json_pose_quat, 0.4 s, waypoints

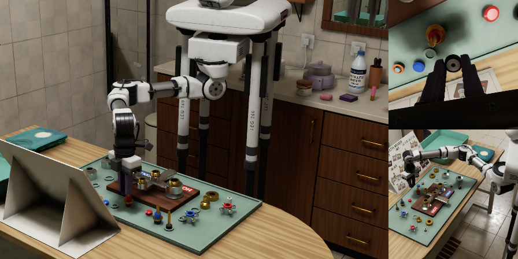R 832 -80 95, 1 1 -100, 41 91 1, 22. Base. Camera 2271 661 935, -88 -31 -36, -35 94 3
{"arm": {"position": [0.832, -0.080, 0.095], "rotation": [0.003, 0.212, 0.977, 0.004], "gripper": 0.022}, "base": [0.000, 0.000, 0.000]}

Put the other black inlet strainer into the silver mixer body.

{"arm": {"position": [0.730, 0.005, 0.128], "rotation": [-0.002, 0.212, 0.977, 0.003], "gripper": 0.011}}
